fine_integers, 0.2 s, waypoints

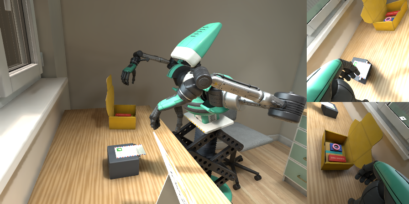R 407 -370 204, 0 0 -100, 77 64 0, 47, tips 15 16 124, 21 78 125, 4 78 126, -12 78 122, -27 80 110. L 406 370 202, -1 0 -100, -77 64 1, 60, tips 15 -9 124, 21 -84 125, 4 -85 125, -13 -85 122, -28 -87 109. Base. Camera 654 950 495, -29 -90 -31, -95 30 5
40691,-37040,20356,13339,28423,19,4664,1477,1605,12412,2106,7750,12549,369,7787,12555,-1232,7841,12175,-2714,8004,10972,40640,37023,20151,13265,-28399,-43,6019,1486,-924,12447,2132,-8415,12513,409,-8471,12482,-1256,-8480,12169,-2772,-8686,10937,0,0,0

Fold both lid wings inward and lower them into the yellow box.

40892,-37040,21324,13373,28496,-40,4632,1487,1588,12412,2100,7733,12552,366,7790,12551,-1229,7844,12171,-2707,8020,10970,40859,37024,21119,13287,-28410,-38,6015,1478,-926,12450,2131,-8428,12558,406,-8455,12479,-1253,-8494,12170,-2748,-8611,10919,21,6,1
